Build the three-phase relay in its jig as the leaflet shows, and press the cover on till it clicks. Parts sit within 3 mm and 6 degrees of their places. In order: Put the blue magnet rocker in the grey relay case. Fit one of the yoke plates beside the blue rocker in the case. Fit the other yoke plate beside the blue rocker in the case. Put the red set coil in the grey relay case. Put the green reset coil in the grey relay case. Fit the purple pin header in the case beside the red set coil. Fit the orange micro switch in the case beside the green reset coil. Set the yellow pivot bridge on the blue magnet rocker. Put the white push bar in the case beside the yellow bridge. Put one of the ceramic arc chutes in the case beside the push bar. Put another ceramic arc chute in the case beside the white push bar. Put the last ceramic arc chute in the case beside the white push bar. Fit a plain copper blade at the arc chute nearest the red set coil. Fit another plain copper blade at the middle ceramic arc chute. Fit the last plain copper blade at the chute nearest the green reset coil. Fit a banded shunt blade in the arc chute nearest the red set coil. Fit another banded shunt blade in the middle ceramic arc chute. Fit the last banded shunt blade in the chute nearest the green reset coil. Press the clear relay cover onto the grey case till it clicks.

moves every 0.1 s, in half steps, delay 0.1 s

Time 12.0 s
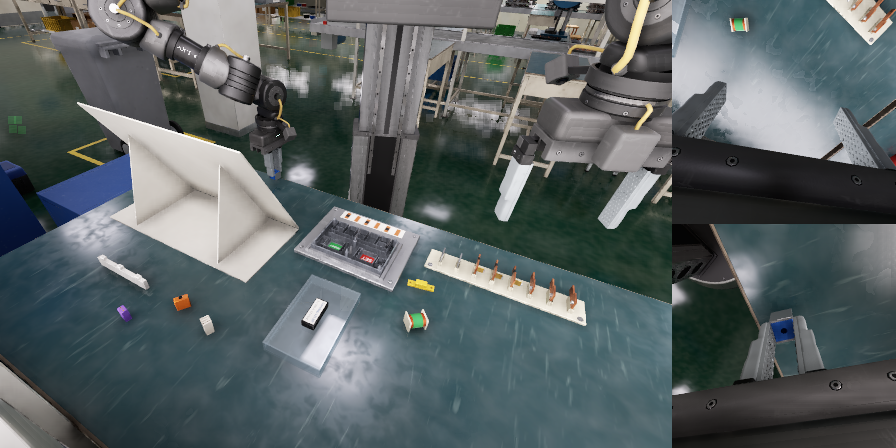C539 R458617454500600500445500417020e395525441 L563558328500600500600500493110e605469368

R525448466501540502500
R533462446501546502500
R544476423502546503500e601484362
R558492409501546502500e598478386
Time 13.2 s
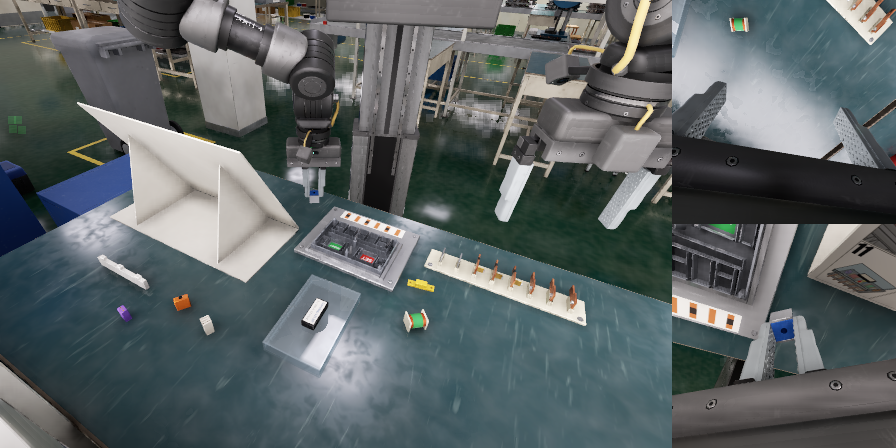C539 R490606407500600501400500495020e435513391 L563558328500600500600500493110e605469368

R568500402499546498500
R564502407500546500500
R559512413500546500500
R549520430500544500500
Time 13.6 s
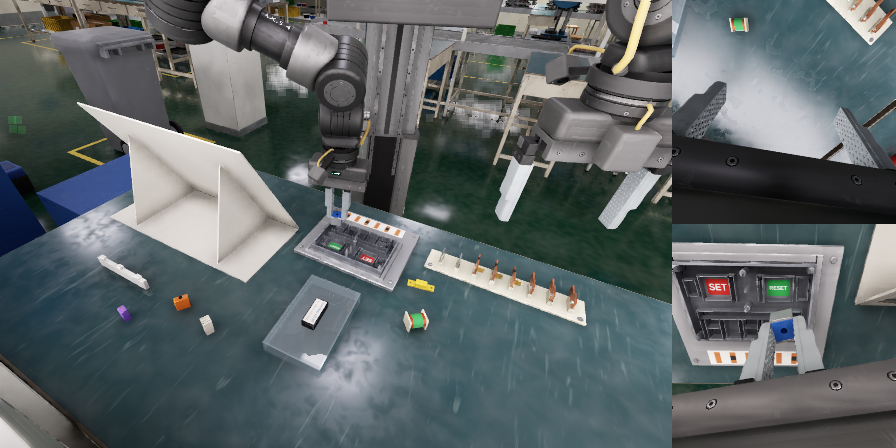C539 R503607388500600500404500528020e447510385 L563558328500600500600500493110e605469368

R531524457497534499500
R513520484497524499500
R502512496
hold
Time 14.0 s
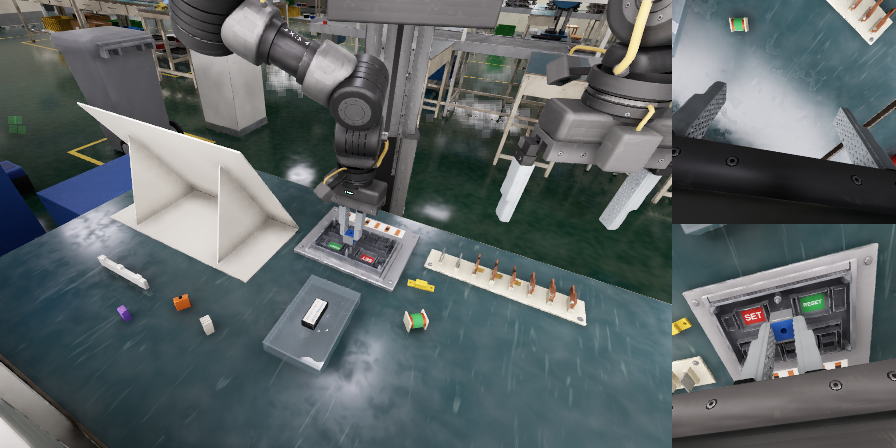C539 R509611380500600500413500548020e455514385 L563558328500600500600500493110e605469368

hold
hold
R504510502500498500500
R507520503500496500500
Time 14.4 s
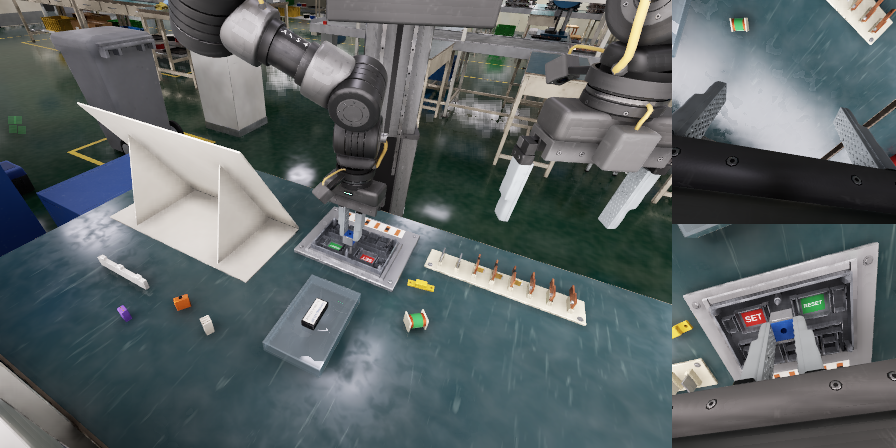C539 R509611380500600500412500548020e455514385 L563558328500600500600500493110e605469368

R505526504
R501524502
R500522500500500500500
R500520500
